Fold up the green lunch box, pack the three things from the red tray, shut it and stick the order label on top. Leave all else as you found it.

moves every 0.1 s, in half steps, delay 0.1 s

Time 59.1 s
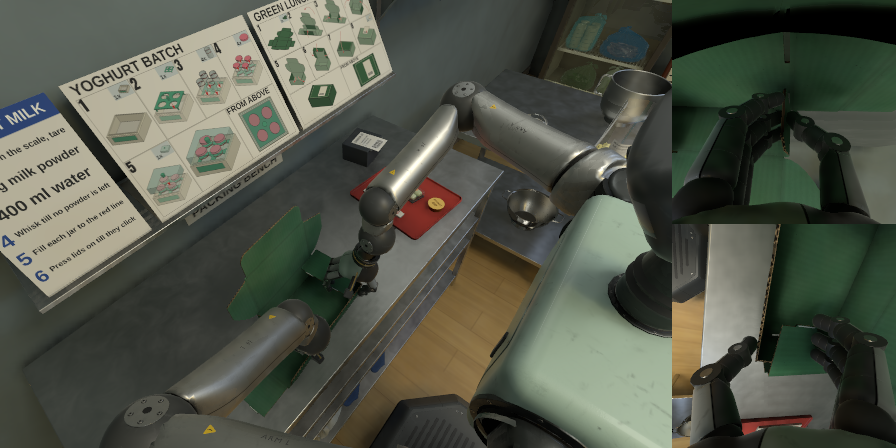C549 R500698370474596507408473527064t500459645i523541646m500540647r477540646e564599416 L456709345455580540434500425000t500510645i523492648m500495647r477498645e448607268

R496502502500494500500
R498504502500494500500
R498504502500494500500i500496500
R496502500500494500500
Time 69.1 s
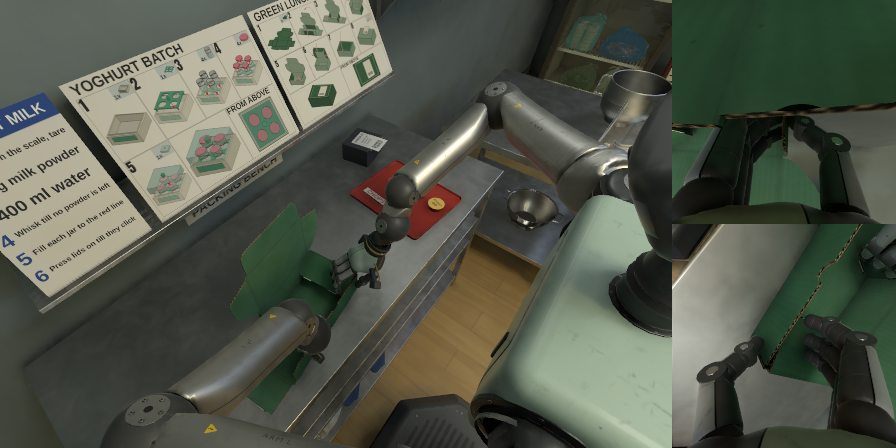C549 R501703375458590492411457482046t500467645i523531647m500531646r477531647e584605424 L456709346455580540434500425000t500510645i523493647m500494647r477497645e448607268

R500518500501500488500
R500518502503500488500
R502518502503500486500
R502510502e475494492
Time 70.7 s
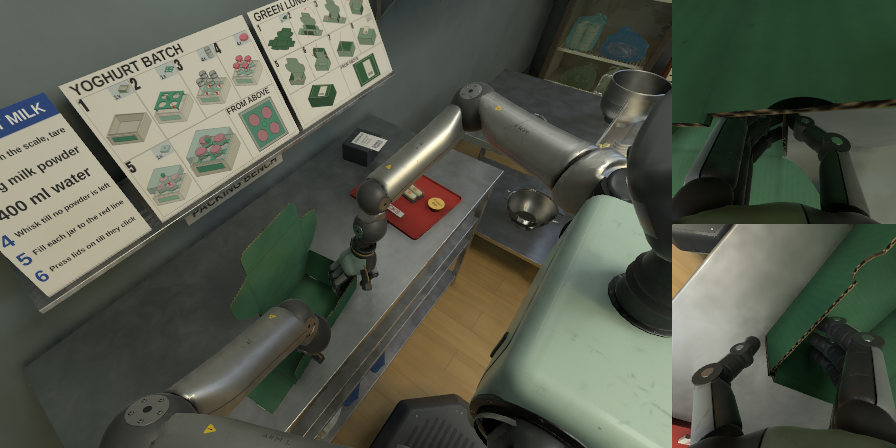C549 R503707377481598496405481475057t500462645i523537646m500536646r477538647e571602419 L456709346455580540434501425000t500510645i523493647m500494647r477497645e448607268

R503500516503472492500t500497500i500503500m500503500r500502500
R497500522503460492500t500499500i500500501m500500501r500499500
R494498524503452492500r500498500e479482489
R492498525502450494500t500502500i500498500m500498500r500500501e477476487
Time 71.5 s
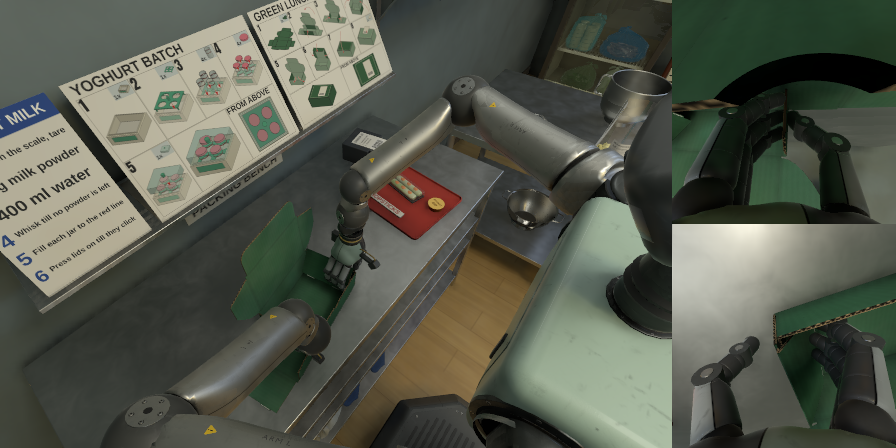C549 R500707386493599492441489420056t500464645i523536647m500537647r477540647e564595415 L456709346455580540434500425000t500510645i523493647m500494647r477497645e448607268

R492502506500478500500t500505500i500497500m500496500r500495500
R498502498498494500500t500504500i500496500m500495500r500495500
R498500496t500504500i500496500m500495500r500496500
R498500494t500504500i500496500m500495500r500496500 Li500511495m500503499
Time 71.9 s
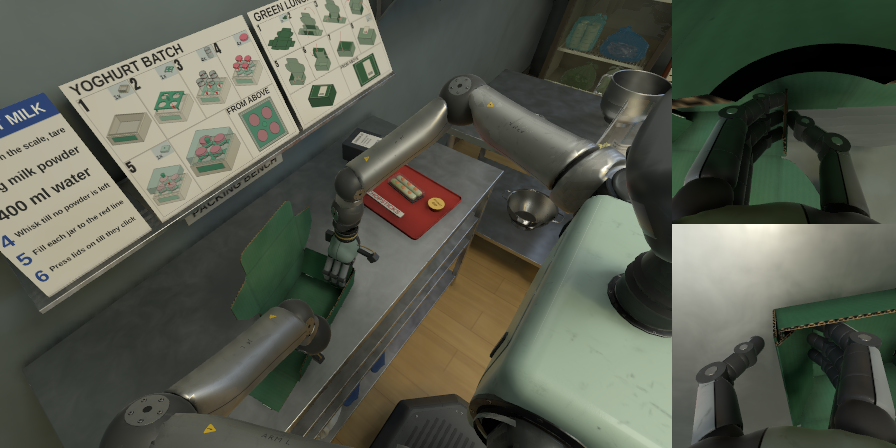C549 R498707387494599490449489415047t500468645i523533647m500533647r477535647e563595415 L456709346455580540434500425000t500510645i523493646m500494647r477497645e448607268

R498500494498502502500t500504499i500496499m500495499r500496499
R500500494t500504499i500496499m500495499r500496499
R500500494t500504499i500496500r500496500
Rm500496500
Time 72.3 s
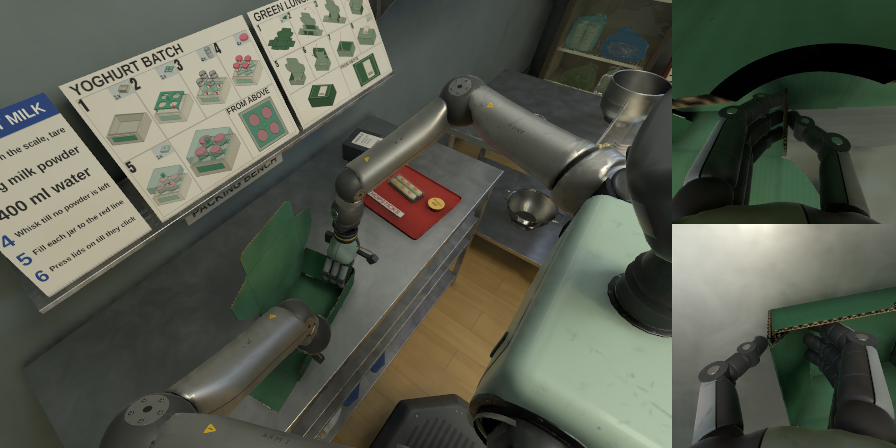C549 R498708386493599489448487415040t500472644i523529646m500530646r477532646e563596415 L456709346455580540434500425000t500510645i523493646m500494647r477497645e448607268

R500498498t500503500r500497500
Ri500498500m500497500r500497500
Rt500503500i500497500m500497500r500497500
Rm500496500r500497500
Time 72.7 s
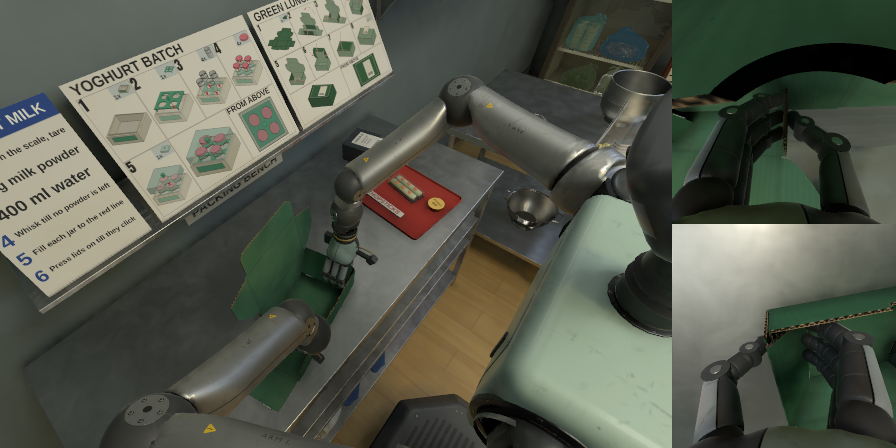C549 R497707385493599489448487415035t500475644i523527646m500527646r477529646e562596414 L456709346455580540434500425000t500510645i523493646m500494647r477497645e448607268

R502500500500498500500i500497500r500497500
R500500504498492500500t500503500m500496500r500497500
R501500508498486502500t500504499i500497499r500497499
R501502510498490502500t500504499i500496499m500495499r500497499
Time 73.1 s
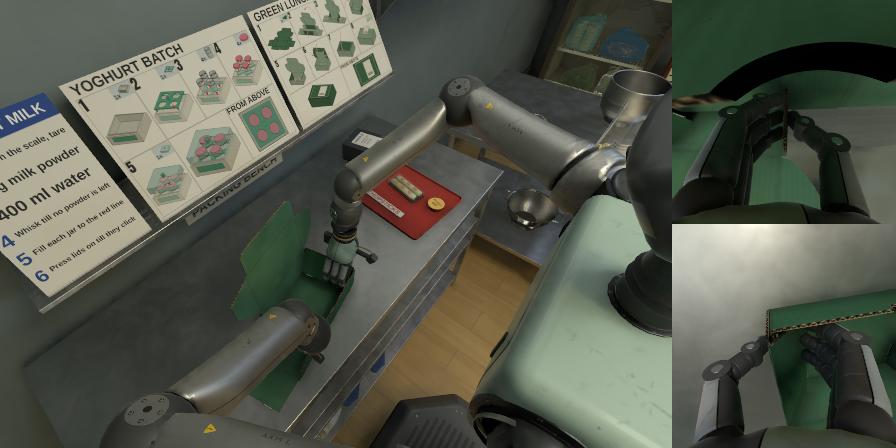C549 R497708386493599488453486413031t500477644i523525646m500526647r477527646e563596415 L456709346455580540434500425000t500510645i523493646m500494647r477497645e448607268

R501506510t500505499i500495499m500495499r500496499
R499510508498500500500t500505499m500495499
R498512506t500505499i500495499m500494499r500496500
R498512504t500506499i500495499m500494499r500496500
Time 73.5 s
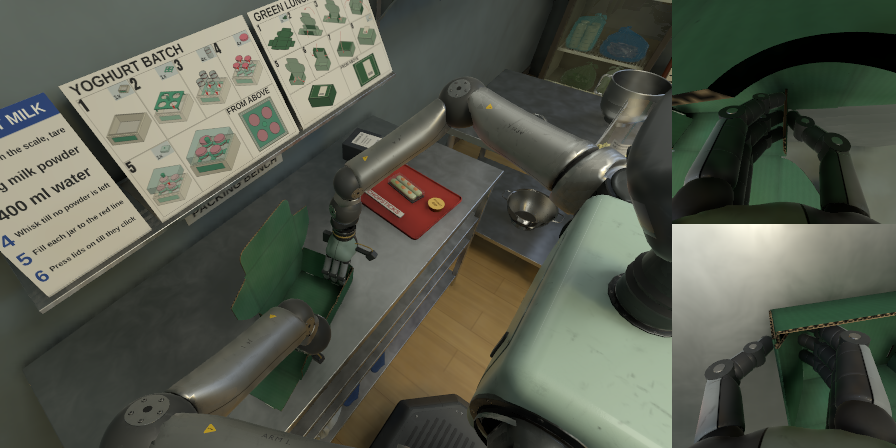C549 R497709388493599486454485412025t500480643i523523646m500523646r477524646e563596415 L456709346455580540434500425000t500510645i523493646m500494647r477497645e448607268

R496514504i500495500m500494499r500495500
R494516504t500507498i500494499m500493498r500495499
R494516502t500507498i500494499m500493499r500494499
R496512502t500508498i500494499m500493499
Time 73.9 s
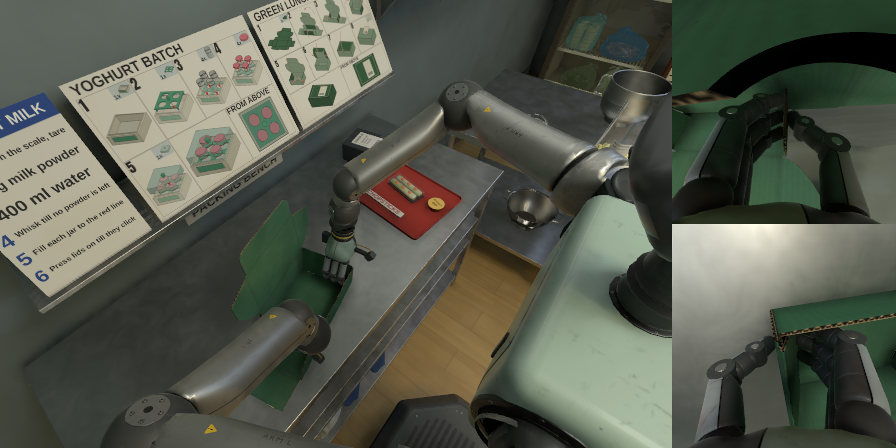C549 R496711389493599486454485412020t500482643i523520646m500520645r477521646e562598414 L456709346455580540434500425000t500510645i523493646m500494647r477497645e448607268

Rt500509497r500495499
Rt500510497i500495499m500494499r500495499
Rt500510497i500494499m500493499r500494499
hold
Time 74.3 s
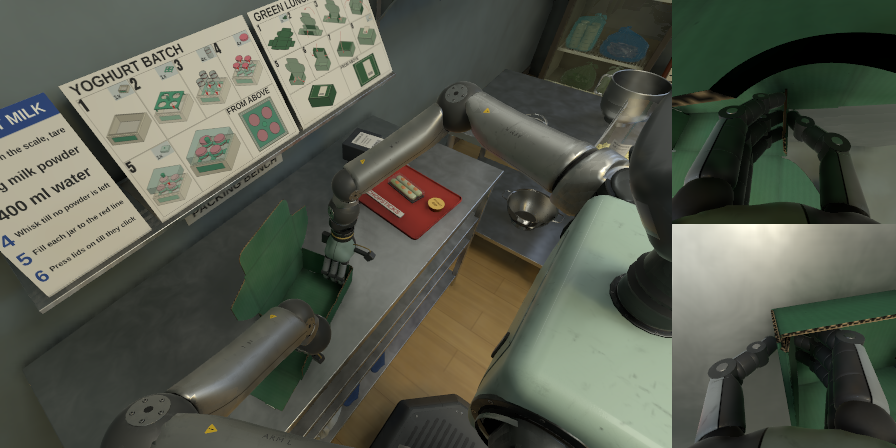C549 R496712389493599486454485412016t500485642i523517645m500518646r477519645e562599414 L456709346455580540434500425000t500510645i523493647m500494647r477497645e448607268

Rt500511496i500493498m500492498r500493498 Li500510495m500504498
Rt500512496i500493498m500492498r500493498
Rt500513495i500493498m500491497r500493498
hold
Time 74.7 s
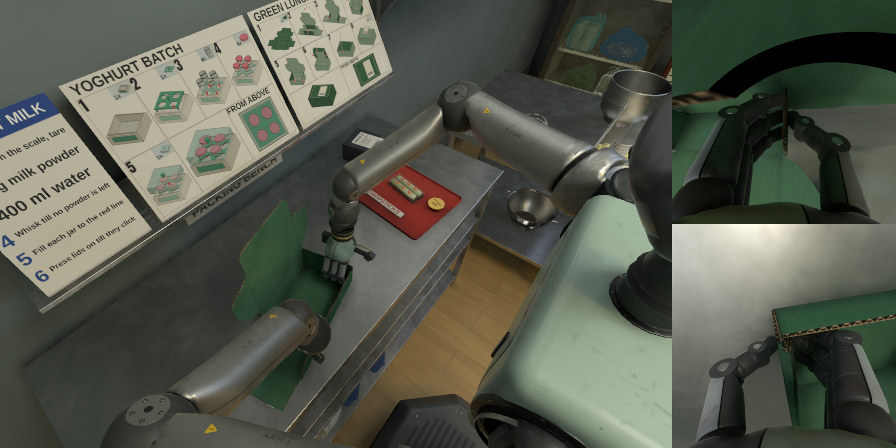C549 R496712389493599487454485412013t500486642i523516645m500516646r477517645e562599414 L456709346455580540434500425000t500510645i523493646m500494647r477497645e448607268

Rt500514495i500492498m500491497r500492498
hold
Rt500515494i500492497m500490497r500491497
hold
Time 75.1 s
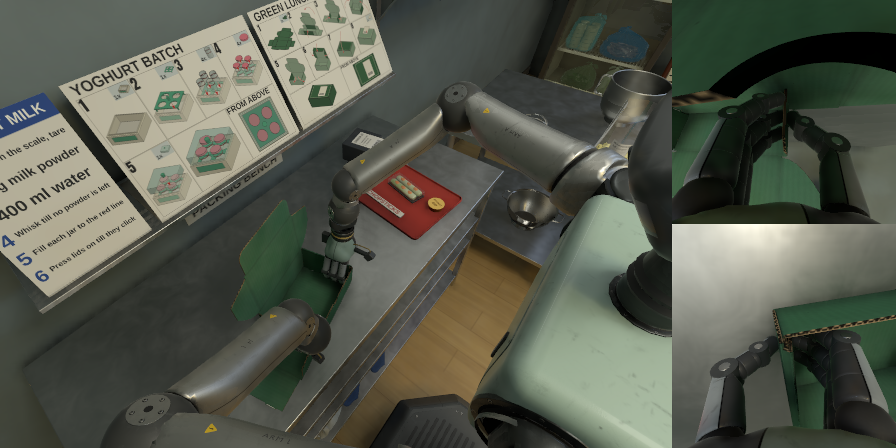C549 R496712390494599487454485412011t500487642i523515646m500515645r477517645e562599414 L456709346455580540434500425000t500510645i523493646m500494647r477497645e448607268

Rt500516493i500491497m500490496r500491497
hold
R498504494t500517492i500491497m500489496r500490496
R498508494
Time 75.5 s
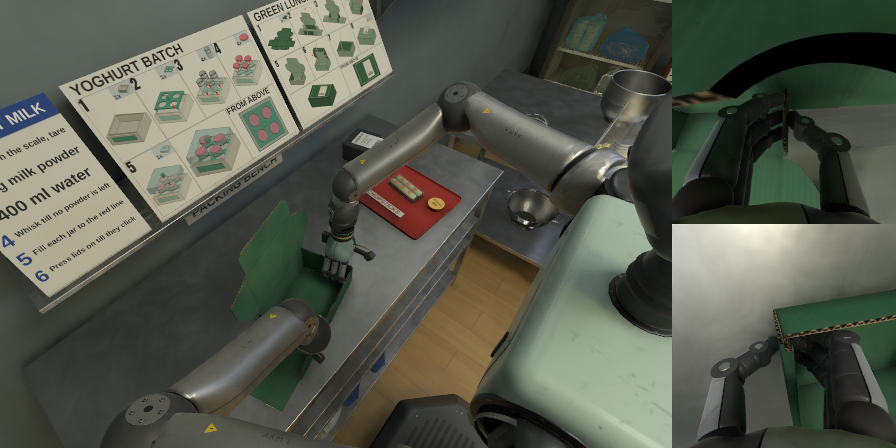C549 R496712390494599487454485412010t500487642i523514645m500515645r477516645e562599414 L456709346455580540434500425000t500510645i523493647m500494647r477497645e448607268

R498510494t500518492i500490496m500489496r500490496
R500512494t500519492i500489496m500488496r500489496
R499514492
hold
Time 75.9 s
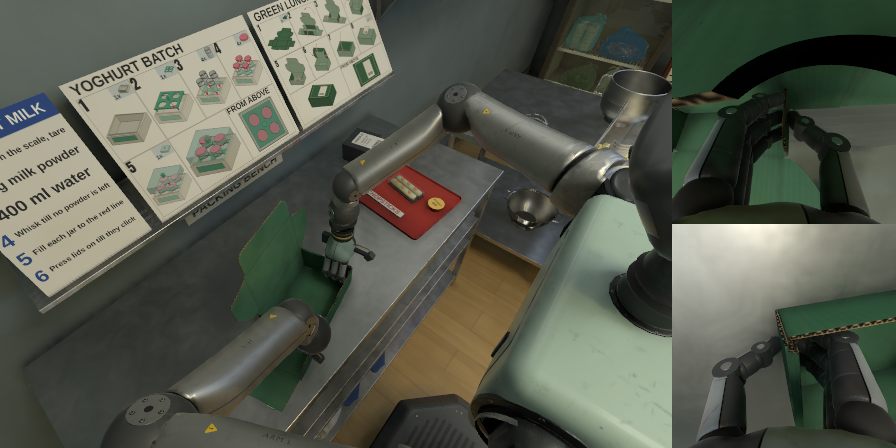C549 R496713390493599487454485412004t500491641i523512645m500513645r477514644e562599414 L456709346455580539434500425000t500510645i523492647m500494647r477498644e448607268

Rt500517491
hold
hold
R507508480500504500500 L504500500
R516506471500510502500 L506500500
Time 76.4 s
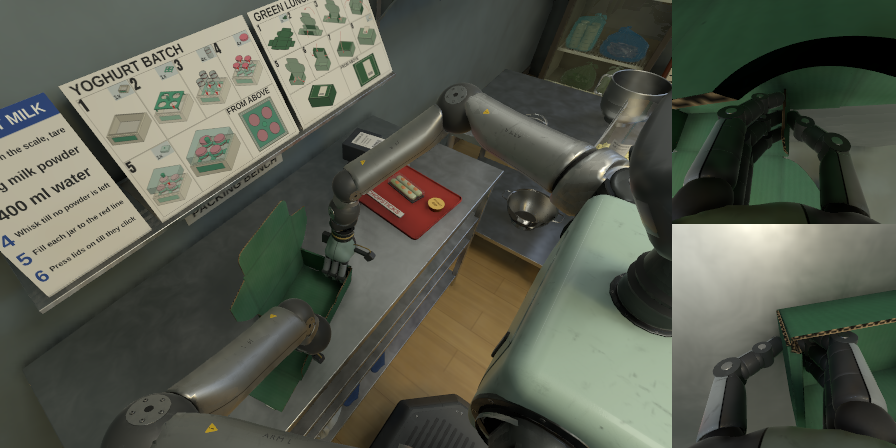C549 R496713390493599487454485413003t500492640i523511645m500512645r477513644e562599414 L456709346455580539434500425000t500510645i523492647m500494647r477498644e448607268

R522506469498514500500 L508500499
R524504468498514500500e508504505 L510500499
R522504471500514500500 L510500499
R522504471500514500500 L510500501
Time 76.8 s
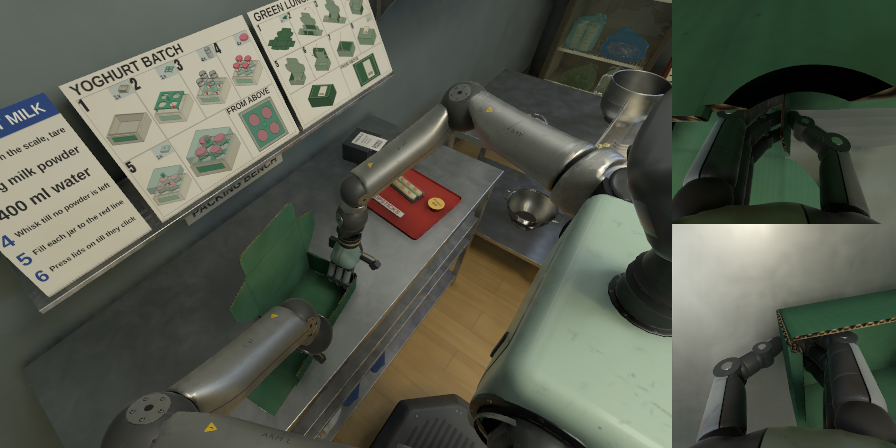C549 R500713384491599488444485418003t500492640i523511645m500512645r477514645e565599416 L457709345455580539435500424000t500510645i523491647m500494647r477499644e449607268

R522504471500514500500 L510500501
R520504471500514500500 L510500499
R520504473500514500500 L508500499
R518504473500514500500 L508500501
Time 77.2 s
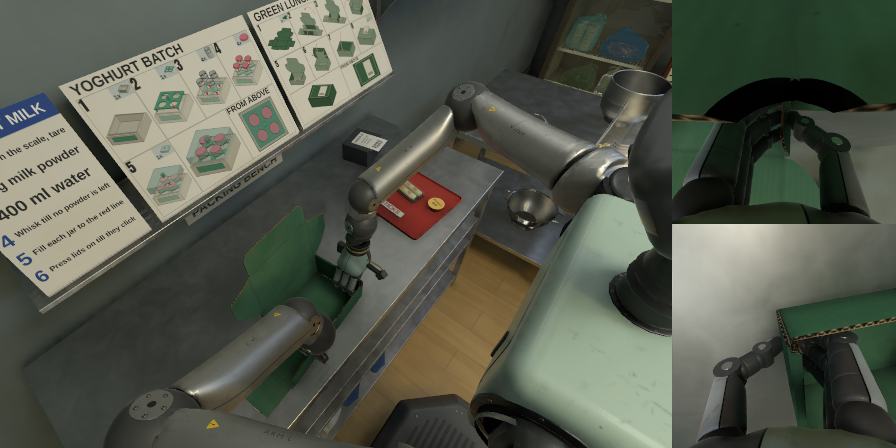C549 R505713379490599489436485425003t500492640i523511645m500513645r477514645e567601417 L459709346455580539434500425000t500510645i523491647m500494647r477498644e449608269

R513504481
L504500500
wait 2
Rt500512495i500493497m500492497r500492497 Lt500492497i500506498m500502499r500505497
Rt500508497i500495498m500494497r500494498 Lt500501500i500501500m500501500r500501500
Rt500505499i500497499m500495499r500496499 Li500499500m500499500r500499500
Rt500504499i500498499m500496499r500497499
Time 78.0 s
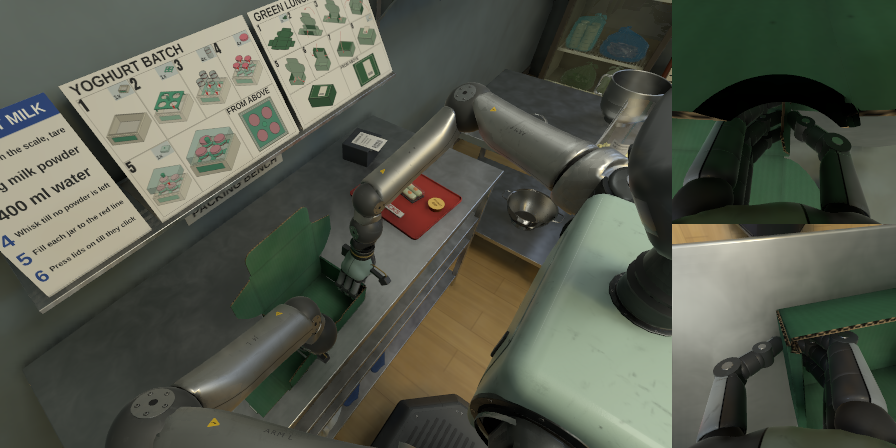C549 R506713377489599489433485427004t500491641i523512645m500513645r477514645e568601418 L459709346455580540434500425001t500512645i523491647m500494647r477497645e449608269

Rt500503500m500497499r500497499 Lt500501500i500499500m500499500r500499500
Rt500502500i500499500r500498499 Li500499500m500498500r500499500
Rt500501500m500497499 Lt500505500i500495500m500495500r500495500
Rt500503500i500498500m500496499r500497499 Lt500509499i500492499m500490499r500489501
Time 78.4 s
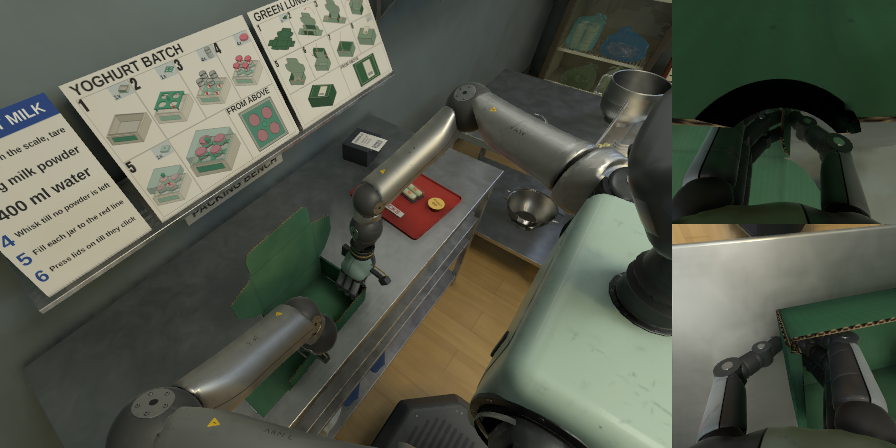C549 R506713377489599489433485427005t500490641i523512645m500513645r477515645e568601418 L459709346455580540434500425005t500514645i523488647m500491647r477495645e449608270

Lt500507499i500494499r500489501
Lt500504500i500497500m500494500r500491502
Lt500501500r500495501
hold
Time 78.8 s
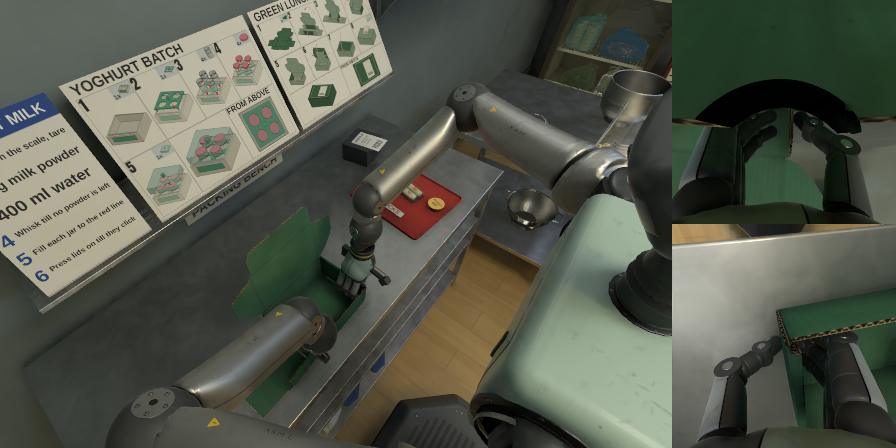C549 R506713377489599489433485427005t500490642i523512645m500513645r477515645e568601418 L459709346455580540434500425019t500520645i523483647m500483647r477485646e449608269

L502496498
Rr500497500 L502490498
L502470494493500486500
L499440486482502463500
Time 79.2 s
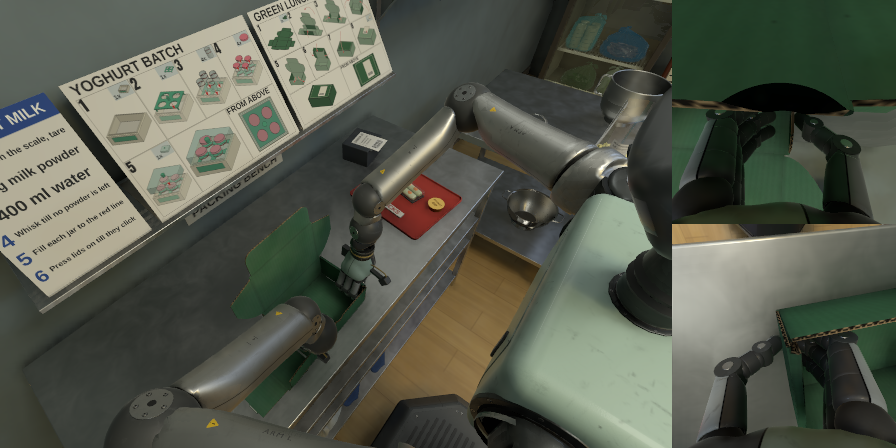C549 R506713377489599489433485427005t500490642i523512645m500513645r477514646e568601418 L460707345459583538434502425020t500520645i523483647m500483647r477483646e448606268

L501422488480502445500i500501500m500501500
L506426498488502441500t500496499i500503499m500502499r500502500e492452442
Re496502498 L511440521504500440500t500499500i500502500m500502500r500501500e495480450
L517454547522494440500t500496500i500502500m500502500r500503500
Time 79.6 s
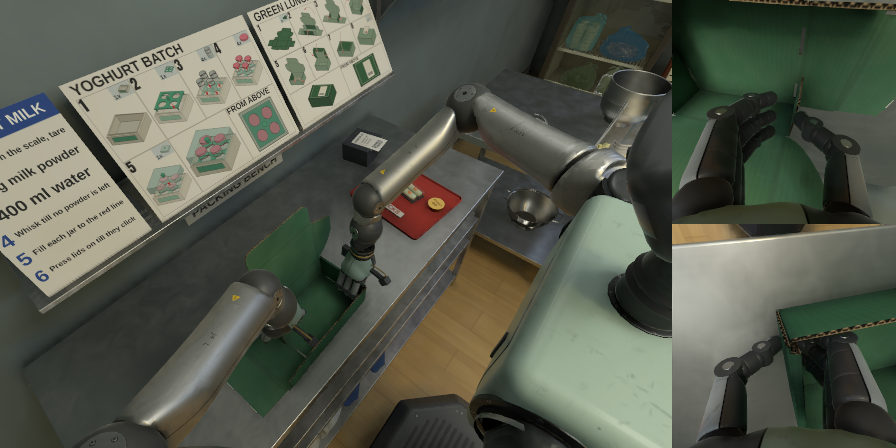C549 R506713377489599489433485427005t500490642i523512645m500513645r477514646e568601418 L462692346497594533439524425017t500519644i523485646m500484646r477484646e447596256

L520464561534492442500t500496500i500504500m500504500r500504500
L522474563537492446500
L528480568535492452500t500499500i500501500m500501500r500501500
L541490574530496466500t500496499i500502499m500502499r500502499e505550510
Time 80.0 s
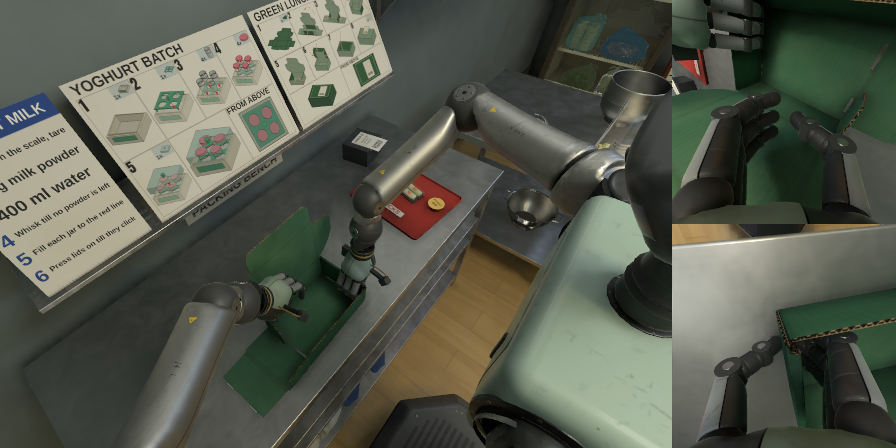C549 R506713377489599489433485427005t500490642i523512645m500513645r477514646e567601418 L466686358527580554458560432010t500515644i523488646m500488646r477487646e446603248

L553500579527498478500t500498500i500501500m500501500r500501500e506546532
Rt500505498m500497500r500497499 L561506580525498484500i500501500r500501500e509550544
L563510580525498486500t500496498i500503499m500503499r500503499e513556545
L565512580525500488500t500501500i500499500m500499500r500499500
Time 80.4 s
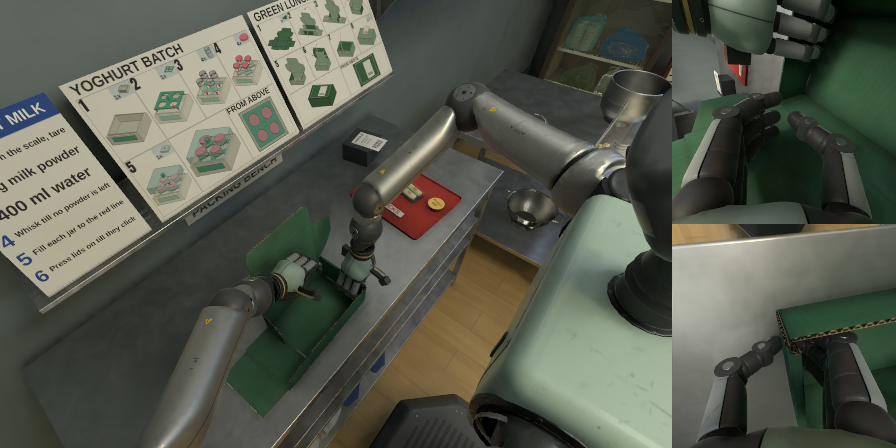C549 R506713377489599489433485427005t500490642i523512645m500513646r477514646e567601418 L478686376538563568470578445007t500513644i523489646m500488646r477488646e447614254

L559514572521500489500t500498500i500501500m500501500r500501500
L552518565519498489500t500495498i500502499m500502499r500502499
L537526544514498493500t500493497i500504499m500504499r500504499
L517538517t500502502i500499501m500499501r500499501
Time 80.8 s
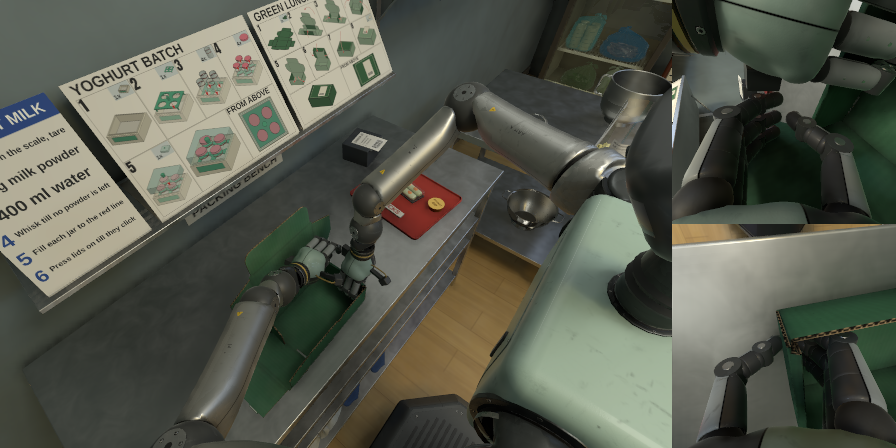C549 R506713377489599489433485427005t500490642i523512645m500513646r477514646e567601417 L490691393542548577477588458000t500509642i523491645m500491645r477491645e453629266

L502538498
L497536492i500497501e506514506
L495536490t500506502
L495540490t500511504
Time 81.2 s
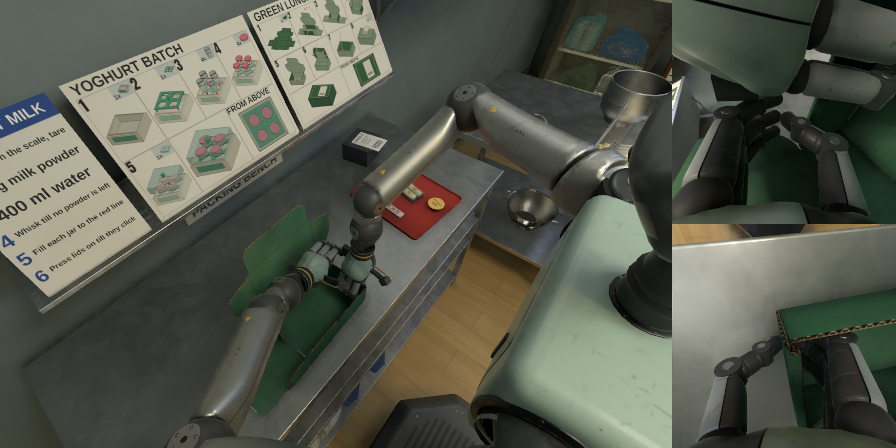C549 R506713377489599490433485427005t500490642i523512645m500513646r477514646e567601417 L490696392542547578477588459000t500502641i523489647m500488647r477489647e454631267

L495538492t500516506
Lt500520507
Lt500522508
Lt500525509
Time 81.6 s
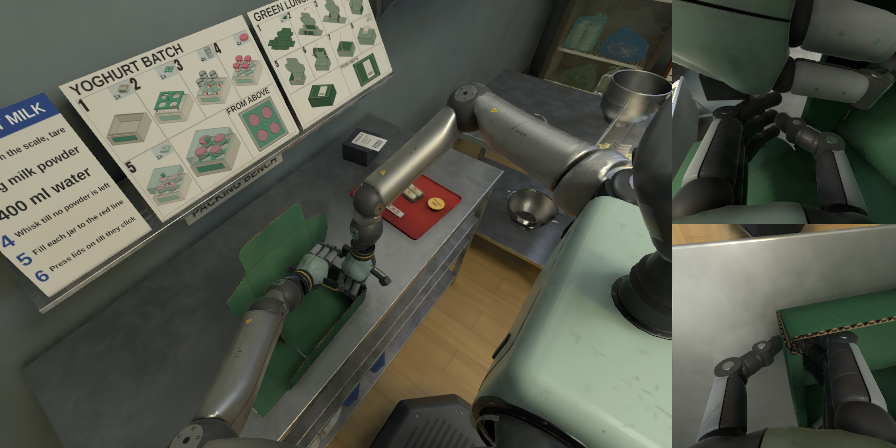C549 R506713377489599490433485427005t500491642i523512646m500513646r477515646e567601417 L490697392542547578477588459000t500499639i523488647m500486647r477489647e454632267

Lt500528509
Lt500530509
Lt500533510
L498532494t500536509
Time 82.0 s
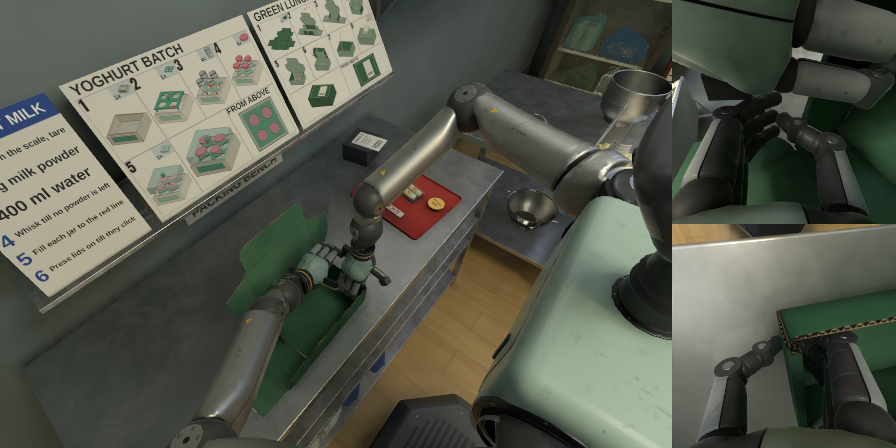C549 R506713377489599490433485427005t500491642i523512646m500513647r477515646e567601417 L490696392542547578477588459000t500501640i523488647m500487647r477489647e454632267

Lt500539509
Lt500541509
Ri500498500m500495498r500495498 Lt500540508
Rt500502499i500499500m500498499r500498499 L498530494t500540508
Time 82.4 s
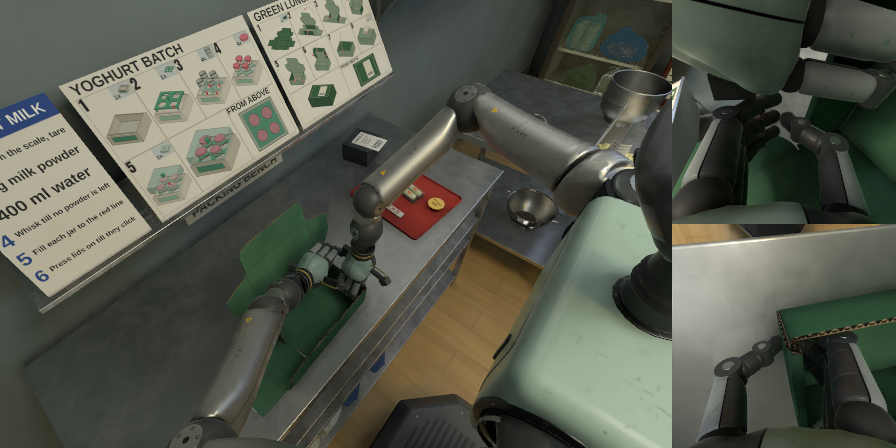C549 R506713377489599490433485427005t500491642i523512646m500513647r477515646e567601417 L490696392542547578477588459000t500505642i523488647m500488647r477489647e454631267

Rt500499500i500500499m500500501r500500501 L500516496
Ri500501500m500501500r500501500 L502502498t500538507
Rt500499500i500501500 L502492498
Rt500499500i500501500m500501499r500501499 L497484492t500527503
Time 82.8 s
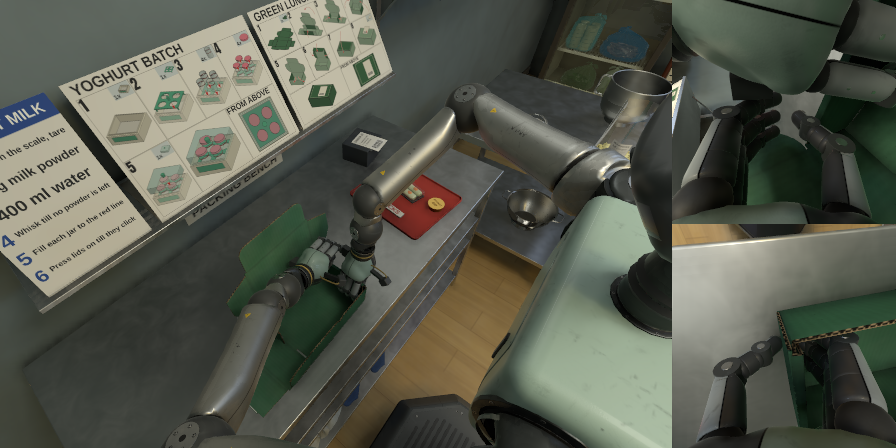C549 R506713377490599489433485427008t500489642i523513646m500514647r477516646e567601417 L491692394542548577477588458018t500524648i523488647m500488647r477489647e453629267

Rt500499500i500502500m500502500r500502500 L493474482t500519501
R500476498t500494501i500505500m500506500r500505500 L484468465500500500500t500513499i500497500m500497500r500497500e486474469
R500436500t500491501i500506500m500506500r500506500 L468466442496500502500t500501499
R500406500t500490502r500505500 L459470426492500506500t500487497i500495500m500495500r500494500
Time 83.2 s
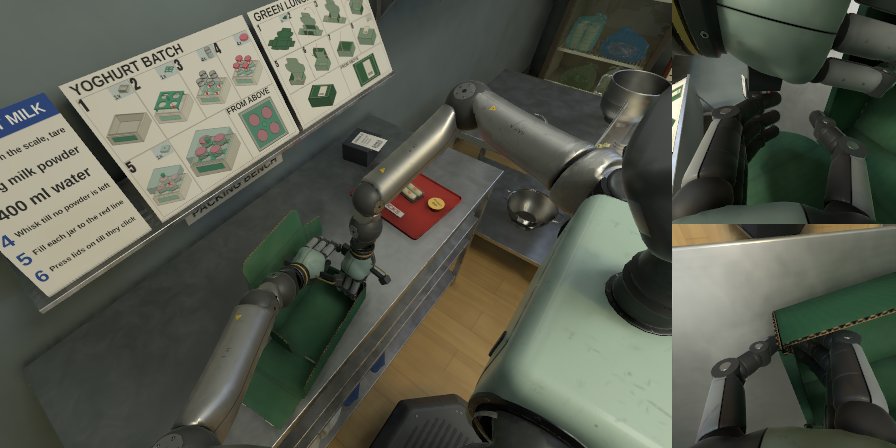C549 R506710377490599489433485427015t500486643i523517646m500518647r477520646e568600418 L487687388542549577477587457036t500541649i523487647m500487647r477488647e451626263

R500400500t500493502i500503501r500502500e516440503 L459472420490502507500t500481497
R494422500500488500500t500494502i500504501m500502500r500501500e502448494 L465474422490504505500t500488497i500494500m500494500r500494500
R486454501504464500500t500495501i500504500m500503500r500501500 L471480418494506504500t500493498i500494500m500494500r500494500
R484482497506446502500t500495500i500504500m500504500r500502500 L483486415498512506500t500497498
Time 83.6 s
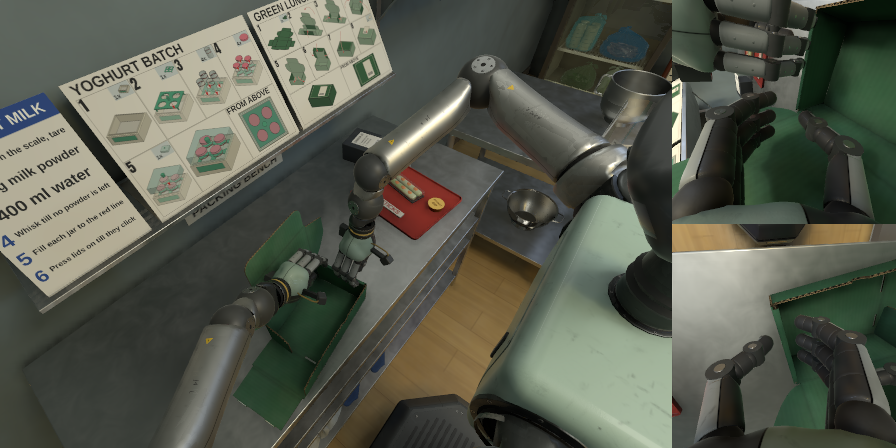C549 R505691377490599489443486419028t500477645i523522647m500522647r477523646e570586418 L479681369541555573472583452027t500525646i523481647m500481647r477480647e448616244

R482492495508438501500t500495500i500505500m500505500r500504500 L490488410500516506500t500502499i500494500m500494500r500494500
R482494495508438501500t500497500i500503500m500502500r500502500 L498490410502516504500t500501499i500497500m500497500r500497500e508476429
R482494495508438503500t500495500i500505500m500504500r500504500 L500490410504516504500t500504500i500495500m500495500r500495500e510476433
R482496495508436503500t500497500i500503500r500502500 L502490410504518506500t500502500i500498500m500498500r500498500
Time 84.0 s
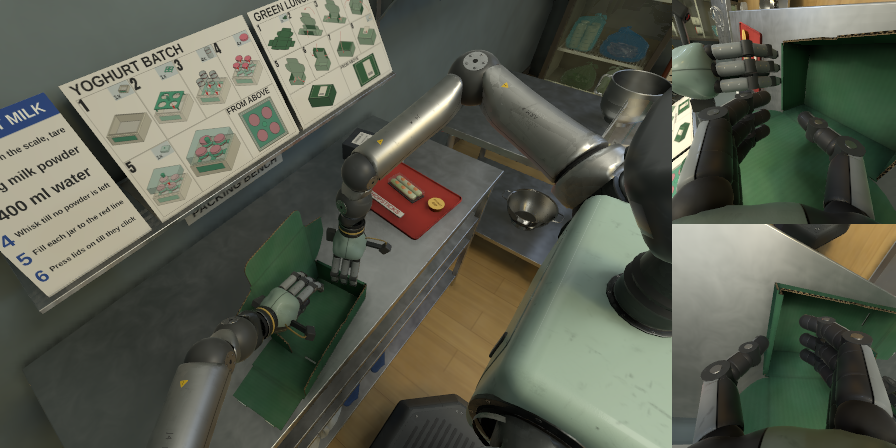C549 R500689376493599491481490402036t500473645i523526646m500526647r477526646e565584415 L477679351546556569465583456032t500526645i523476647m500476647r477476647e449612231

R482500495508436501500t500494500i500505500m500506500r500505500e464482472 L502492412502518506500t500505500i500495500m500495500r500495500
R480504495508436501500t500497500i500502500m500502500r500502500e460484468 L504500410502514504500t500503500i500498500m500498500r500498500
R477510491508436499500t500495500i500505500m500504500r500505500e456488465 L508510411502510504500t500505500i500495500m500495500r500495500
R477514489508438497500t500497500i500502500m500502500r500503500 L514520413502506504500t500502500i500498500m500498500r500498500
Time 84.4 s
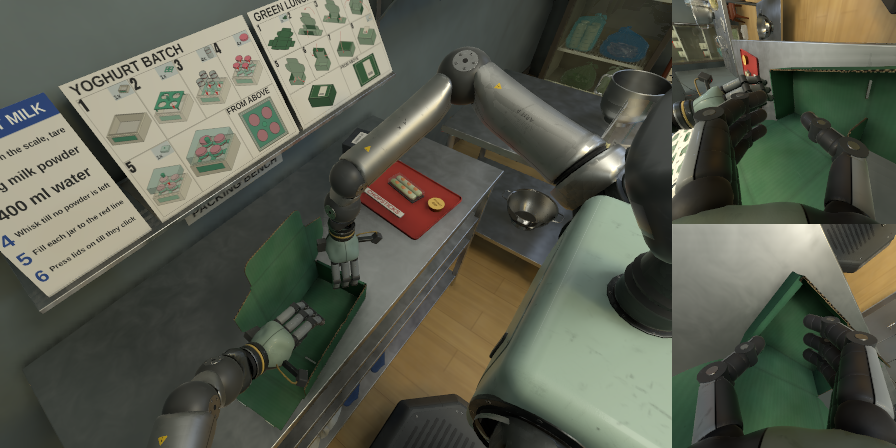C549 R495690375497600495536496407046t500468645i523531647m500531647r477531646e556579407 L478679328551556565456582463041t500530645i523471647m500471647r477471647e455607211

R477518491508438497500t500495500i500505500m500505500r500505500 L517524417502504502500t500505500i500495500m500495500r500496500
R480522493508438497500t500497500i500502500m500503500r500502500 L516520435502502502500t500507500i500493500m500493500r500493500
R484526493506446500500t500495500i500505500m500505500r500505500 L510510471t500510500i500490500m500490500r500490500
R488540495504460500500t500492500i500507500m500507500r500507500e471536482 Lt500512500i500489500m500489500r500489500
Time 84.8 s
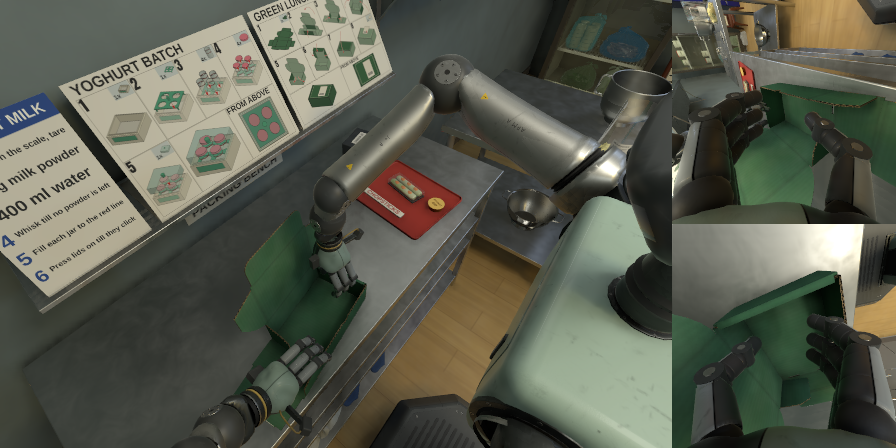C549 R490695373500600499573500432054t500464645i523535647m500535647r477535646e547579399 L481683315551556565455582465055t500536645i523464647m500464647r477464647e461607201

R494554498502482500500t500490500i500510500m500510500r500510500e477552491 Lr500491500
R500566500t500491500i500509500m500509500r500509500 Li500495500r500495500
R502564500
R504558500
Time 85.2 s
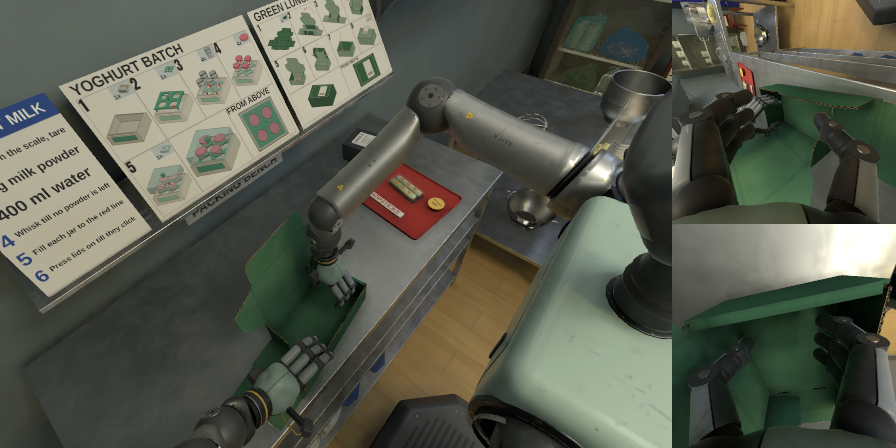C549 R489707372500600500578500438072t500455645i523544647m500544647r477544647e544588398 L481683316551556565455582465070t500545645i523457647m500457647r477456647e461608201

R504552498t500498500
R502538500e496542500 L502498500
R502522502e500532504
R504524502e500526502
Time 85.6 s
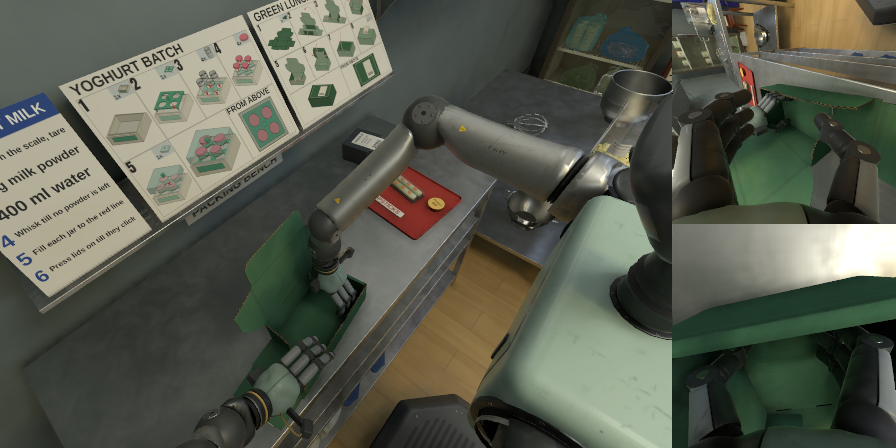C549 R489715372501600500578499438076t500453645i523546646m500547646r477547646e542596397 L481682315551556565454582465071t500545645i523456647m500457647r477456647e461607201

Re498520500
hold
Rt500498500r500499501
Ri500499501
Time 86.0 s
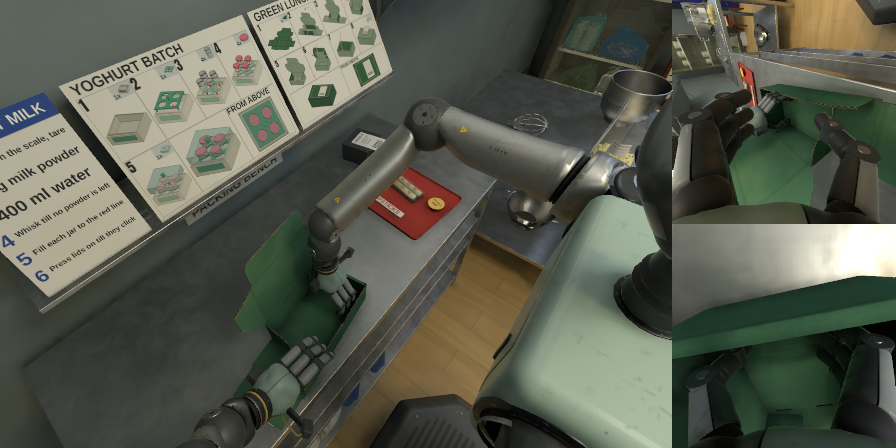C549 R488715372501600499578499438076t500453645i523547646m500547646r477547646e542597398 L481683315551556565455582465071t500545645i523456647m500457647r477456647e461607202

Rm500498501
Rt500497501 L500498502
L498496504
hold
Ri500499501m500498501r500498501 L500498504
